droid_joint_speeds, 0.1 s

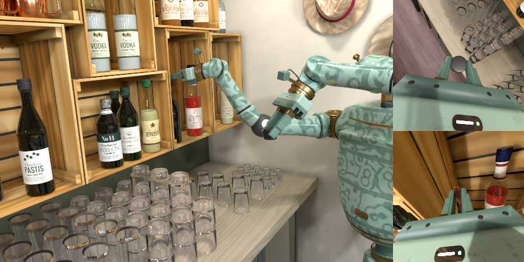R joints 94 10 19 64 123 77 157, 658 -546 554, 74 -66 -13, -66 -75 2, 14. L joints 136 23 -101 89 -115 88 -144, 568 69 418, 67 -9 -73, -12 -99 1, 33. Torso joints 364. Camera 1080 865 630, -34 -92 -21, -93 36 -6

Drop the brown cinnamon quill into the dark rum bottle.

[-0.07, -0.01, 0.02, 0.05, 0.02, -0.02, 0.01, 0.90, 0.00, 0.00, 0.00, 0.00, 0.00, 0.00, 0.00, 0.76, 0.000]
